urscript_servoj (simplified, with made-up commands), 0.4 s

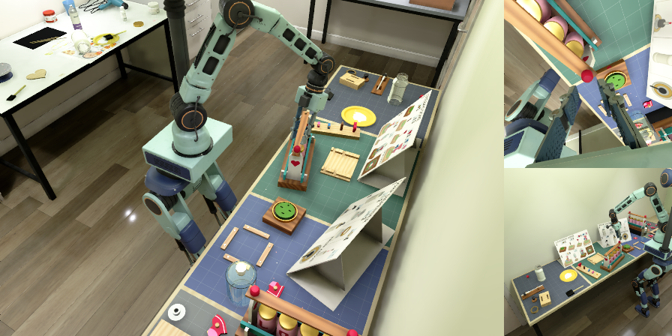R joints -51 24 -9 106 -7 65 151, 347 238 257, -7 -29 -95, 96 -27 1, 37. Torso joints 384. Base. Camera 702 -797 1141, -34 63 -70, 88 48 1
servoj([-0.8890, 0.4203, -0.1597, 1.8576, -0.1159, 1.1288, 2.6380])
rq_move(186)
set_torso([0.384])
set_base([0.000, 0.000, 0.0000])

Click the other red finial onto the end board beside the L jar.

set_base([0.000, 0.014, 0.0000])
